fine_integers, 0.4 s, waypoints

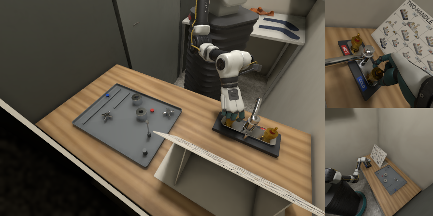R 553 -316 80, 4 11 -99, 95 -33 0, 14, tips -4 26 125, 34 65 125, 6 44 70, -10 40 63, -22 40 57. Base. Camera 804 -705 589, -61 20 -76, 36 93 -4
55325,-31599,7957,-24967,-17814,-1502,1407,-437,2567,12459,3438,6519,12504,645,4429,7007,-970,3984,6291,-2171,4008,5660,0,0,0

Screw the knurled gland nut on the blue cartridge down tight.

55324,-31610,7956,-24970,-17815,-1500,0,853,3502,12445,2585,5438,12215,643,4430,6974,-977,4029,6259,-2149,4009,5669,2,13,0
